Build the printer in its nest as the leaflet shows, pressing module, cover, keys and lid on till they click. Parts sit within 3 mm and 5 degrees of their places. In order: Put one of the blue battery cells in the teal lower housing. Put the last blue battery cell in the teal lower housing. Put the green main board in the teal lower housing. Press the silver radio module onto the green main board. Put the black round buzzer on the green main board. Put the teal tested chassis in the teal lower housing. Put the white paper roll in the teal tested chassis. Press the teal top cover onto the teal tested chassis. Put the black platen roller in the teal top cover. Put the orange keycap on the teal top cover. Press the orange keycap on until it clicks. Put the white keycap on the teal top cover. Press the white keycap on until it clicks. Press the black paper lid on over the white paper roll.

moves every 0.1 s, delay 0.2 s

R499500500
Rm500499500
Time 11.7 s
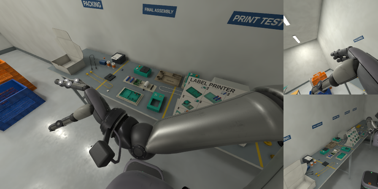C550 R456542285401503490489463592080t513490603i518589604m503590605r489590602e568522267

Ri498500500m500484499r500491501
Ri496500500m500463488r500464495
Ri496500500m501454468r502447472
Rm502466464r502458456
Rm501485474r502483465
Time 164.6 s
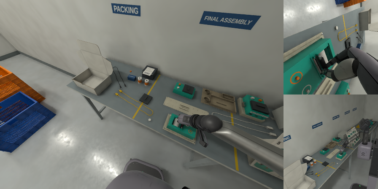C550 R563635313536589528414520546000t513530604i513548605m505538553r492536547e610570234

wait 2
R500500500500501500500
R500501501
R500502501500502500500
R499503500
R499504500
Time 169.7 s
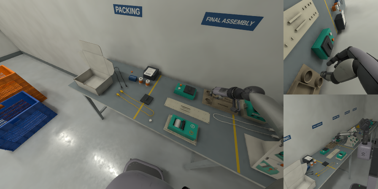C550 R620621352531591529433500574009t512524604i512555606m506537562r492534555e604571257

B540538557
B544542564
B547545568
B549546570
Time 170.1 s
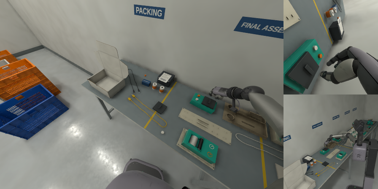C550 R620622351531591528433500574009t512524604i512555606m506537562r492534555e605570253

B549546570
R499498499 B547545569
B544543565
B540538558
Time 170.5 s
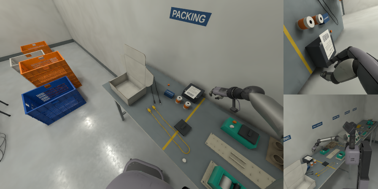C550 R620622351531591528433500574009t512524604i512555606m506537562r492534555e603570258

B535532550
B529526541
B522519531
B513512519
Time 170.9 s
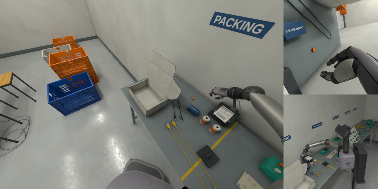C550 R621622350531591528433501574009t512524604i512555606m506537562r492534555e606570251

hold
hold
hold
hold
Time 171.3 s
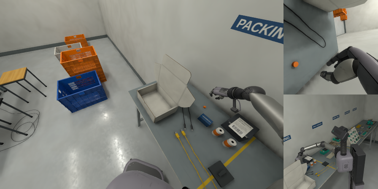C550 R621622350531591528433500574009t512524604i512555606m506537562r492534555e606570251

hold
hold
hold
hold
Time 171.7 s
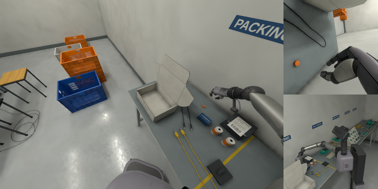C550 R621622351531591528433500574009t512524604i512555606m506537562r492534555e606570252

R499511500t500495500i500504500
R498524500
R497539500
R497545500t500499500
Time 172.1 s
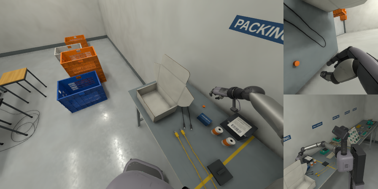C550 R621624351531591528433500574012t512522605i513557606m506537562r492534555e605572253

R498541500
R498530500
R499516500
hold
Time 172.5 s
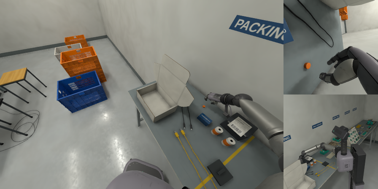C550 R620638351531591528433500574015t512520604i513559606m506537562r492534555e604577255

hold
R499499499
hold
R499500500
R499507501
R498516502501501500500
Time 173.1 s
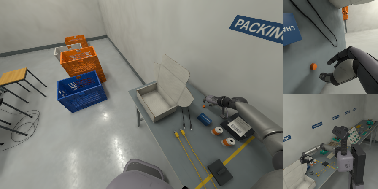C550 R620642351531591528433500574015t512520604i513559606m506537562r492534555e604578256

R499521502
R498521501
R499516500
R499512499
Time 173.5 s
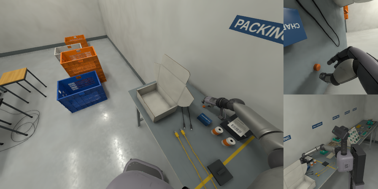C550 R620647352531591529433499574015t512520604i513559606m506537562r492534555e603582257

R499507499
hold
hold
hold
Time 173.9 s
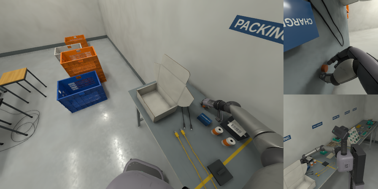C550 R620652352531590529433499575015t512520604i513559606m506537562r492534555e602584258

Rt500506500i500494500
hold
R499499500i500493500
Rt500505500i501493500
Rt500505500
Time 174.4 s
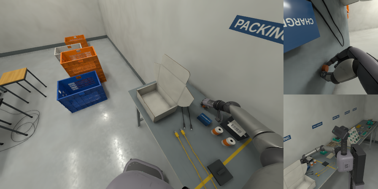C550 R620652352531590529433499575008t512524605i513554606m506537562r492534555e602584258

Rt501504499i501494498
Rt501508497i501490496m500500498r500500498
Rm500500497
R499492500t501505498i501495498r500500497
